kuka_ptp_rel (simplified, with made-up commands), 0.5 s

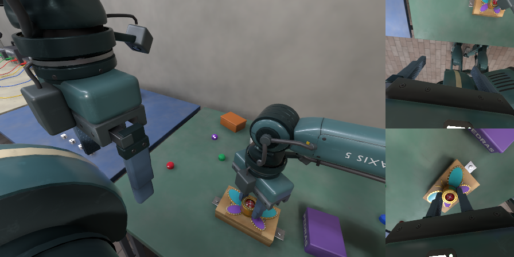R joints 98 -4 -97 90 -83 83 -62, 364 111 53, 1 1 -100, -43 -90 -1, 36. L joints 24 121 32 143 -26 95 -122, 160 240 255, 0 0 -100, 0 -100 0, 110. Torso joints 262. Base. Camera 97 56 427, 63 52 -58, 64 -77 0

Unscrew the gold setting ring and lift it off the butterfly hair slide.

R: PTP_REL {A1 -1.08, A2 0.03, A3 1.21, A4 0.08, A5 -1.27, A6 1.36, A7 -60.31}
R: GRIP(0.0)
L: PTP_REL {A1 -0.03, A2 0.10, A3 0.08, A4 -0.08, A5 0.08, A6 0.02, A7 -0.03}
